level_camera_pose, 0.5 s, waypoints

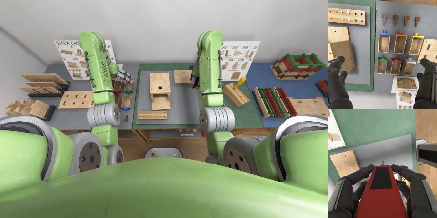R 185 534 425, 1 100 1, -18 1 -98, 34, tips 19 -25 146, 18 26 145, -18 27 146, -18 -23 145. L -290 546 437, 1 100 1, -100 1 -6, 126, tips 18 89 137, 18 -89 137, -18 -89 137, -18 89 136. Base. Head 0 65. Camera 787, 0 91 42, 100 0 0
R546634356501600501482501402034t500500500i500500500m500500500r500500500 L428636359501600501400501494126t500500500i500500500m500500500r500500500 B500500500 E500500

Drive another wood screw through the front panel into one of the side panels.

R505638339500600500483500402019t499539479i501447465m500446465r500550467 L422636356501600500400501494126i500499499m500499499r500501500
